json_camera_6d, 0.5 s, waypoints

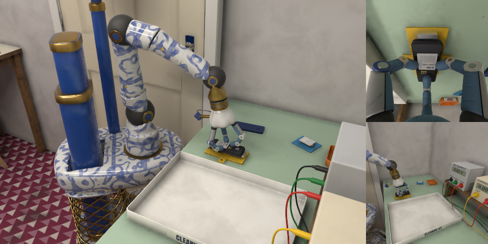R 154 84 1140, 22 89 40, 84 -38 39, 33, tips 0 -27 133, 23 14 132, -17 10 130. Base. Camera 698, -1 -85 -52
{"arm": {"position": [0.154, 0.084, 1.140], "rotation": [-0.501, -0.248, 0.829, 0.836, -0.385, 0.391], "gripper": 0.033, "thumb": [0.000, -0.027, 0.133], "index": [0.023, 0.014, 0.132], "middle": [-0.017, 0.010, 0.130]}, "base": [0.000, 0.000, 0.000]}

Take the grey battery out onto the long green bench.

{"arm": {"position": [0.154, 0.072, 1.132], "rotation": [-0.500, -0.248, 0.830, 0.837, -0.385, 0.389], "gripper": 0.018, "thumb": [0.000, -0.022, 0.130], "index": [0.018, 0.009, 0.129], "middle": [-0.018, 0.011, 0.130]}, "base": [0.000, 0.000, 0.000]}
